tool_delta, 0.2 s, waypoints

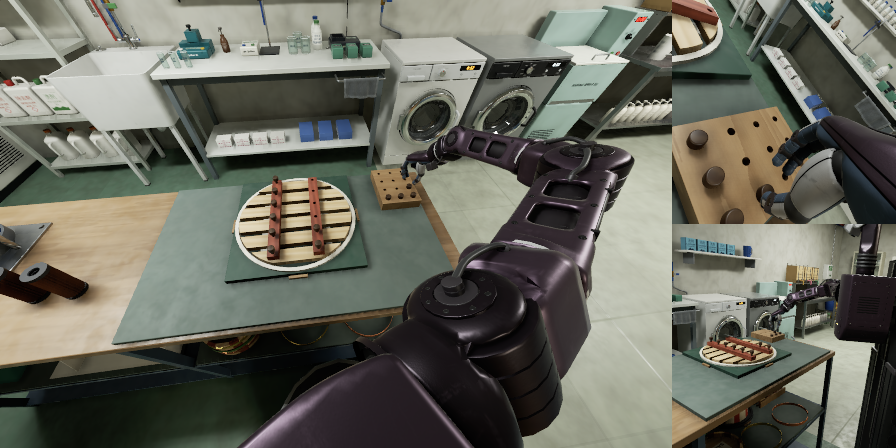R 240 478 567, -1 100 0, -55 0 83, 25, tips 13 20 104, 20 58 105, 5 58 105, -8 34 55, -18 33 50. Base. Head -38 52. Camera 570, 0 78 62, 100 0 0

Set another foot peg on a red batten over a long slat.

R489500526500499503501t500500500i500500500m500501500r500500500l500500500 B500500500
